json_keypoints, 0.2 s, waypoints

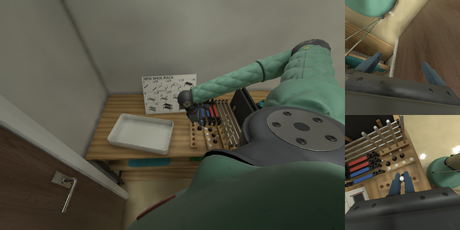R 384 -482 1011, -36 -35 -87, -70 71 0, 11. L 156 298 697, 49 -6 -87, 21 98 5, 110. Base. Head -38 50. Camera 113 -51 1652, 51 -40 -77, -62 -79 0
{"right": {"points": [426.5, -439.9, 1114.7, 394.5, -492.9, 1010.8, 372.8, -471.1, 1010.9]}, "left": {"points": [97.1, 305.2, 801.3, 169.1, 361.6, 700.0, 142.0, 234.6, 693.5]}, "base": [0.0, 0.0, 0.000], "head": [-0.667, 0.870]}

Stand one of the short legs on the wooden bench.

{"right": {"points": [468.2, -408.5, 1110.5, 439.7, -462.5, 1006.7, 423.6, -450.0, 1006.6]}, "left": {"points": [96.9, 305.4, 801.3, 169.0, 361.6, 700.0, 141.9, 234.7, 693.6]}, "head": [-0.664, 0.869]}
